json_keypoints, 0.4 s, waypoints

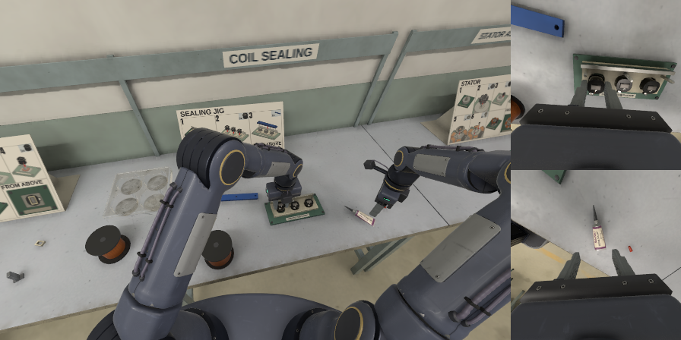R 443 -414 107, 0 0 -100, 80 -60 0, 60. L 480 -96 54, 0 0 -100, 21 -98 0, 31. Base. Head 0 49. Camera 51 -2 742, 66 0 -75, 0 -100 0
{"right": {"points": [443.4, -415.1, 227.2, 411.1, -390.2, 107.3, 475.1, -438.8, 107.0]}, "left": {"points": [480.0, -95.5, 174.1, 485.5, -120.6, 54.1, 474.7, -70.7, 54.1]}, "base": [0.0, 0.0, 0.000], "head": [0.000, 0.852]}

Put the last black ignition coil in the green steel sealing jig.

{"right": {"points": [443.2, -414.9, 227.2, 411.1, -390.1, 107.3, 475.1, -438.8, 107.1]}, "left": {"points": [478.5, -97.8, 172.3, 483.7, -121.5, 52.3, 473.5, -74.3, 52.3]}, "head": [-0.003, 0.851]}
